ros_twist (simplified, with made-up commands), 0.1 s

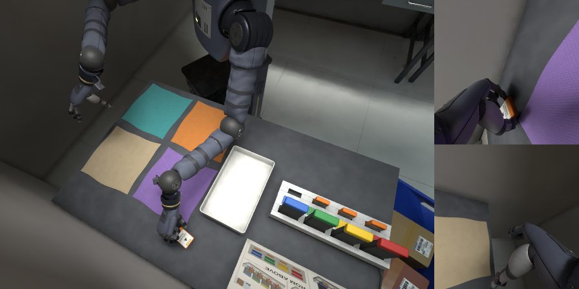R 623 21 200, 0 0 -100, 100 0 0, 96, tips 15 -12 123, 21 106 124, 4 106 125, -13 107 122, -28 104 102. L 538 539 17, -20 46 -87, -92 -40 0, 26, tips 15 -18 124, 15 -74 125, 6 -44 67, -9 -40 59, -21 -40 54. Base. Camera 425 732 891, -18 -45 -88, -88 48 -6

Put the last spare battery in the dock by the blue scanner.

right_twist: {linear: {x: 0.000, y: 0.000, z: 0.000}, angular: {x: 0.00, y: 0.00, z: 0.00}}
right_gripper: {position: 0.096}
right_thumb: {thumb_x: 0.000, thumb_y: 0.000, thumb_z: 0.000}
right_index: {index_x: 0.000, index_y: 0.000, index_z: 0.000}
right_middle: {middle_x: 0.000, middle_y: 0.000, middle_z: 0.000}
right_ring: {ring_x: 0.000, ring_y: 0.000, ring_z: 0.000}
right_little: {little_x: 0.000, little_y: 0.000, little_z: 0.000}
left_twist: {linear: {x: 0.002, y: 0.002, z: 0.066}, angular: {x: 0.00, y: 0.00, z: 0.00}}
left_gripper: {position: 0.010}
left_thumb: {thumb_x: 0.000, thumb_y: 0.000, thumb_z: 0.000}
left_index: {index_x: 0.000, index_y: 0.000, index_z: 0.000}
left_middle: {middle_x: 0.000, middle_y: 0.000, middle_z: -0.014}
left_ring: {ring_x: -0.010, ring_y: -0.010, ring_z: -0.005}
left_little: {little_x: 0.000, little_y: 0.000, little_z: 0.000}
cmd_vel: {linear: {x: 0.000, y: 0.000}, angular: {z: 0.00}}
